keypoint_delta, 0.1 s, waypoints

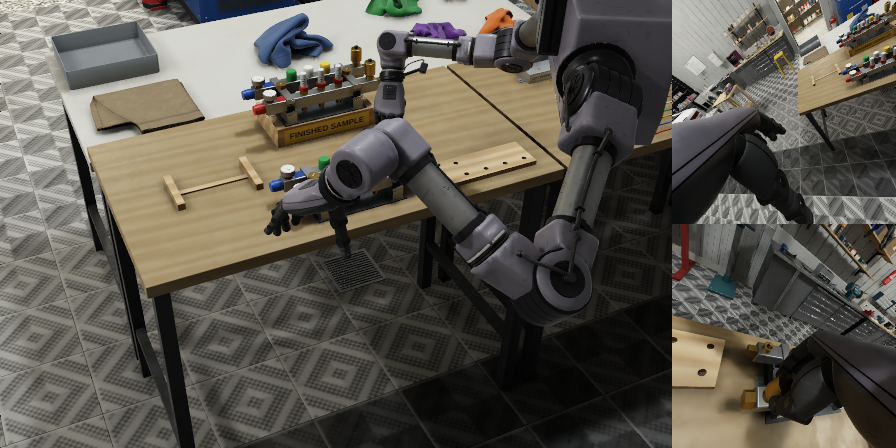R 148 1221 1950, 1 100 0, -9 0 -100, 24, tips 16 26 124, 22 65 126, 5 65 125, -12 43 55, -28 40 51. L -35 877 1099, 0 100 0, 76 0 -65, 96, tips 15 12 123, 26 -105 124, 5 -106 125, -16 -106 122, -40 -102 103. Base. Camera 1335, 0 61 79, 100 1 0

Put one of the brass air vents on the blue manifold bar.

R500500500505501485496501515t503521494i499488497m500491497r500500500l500500500 L500500500t500500500 B500500500
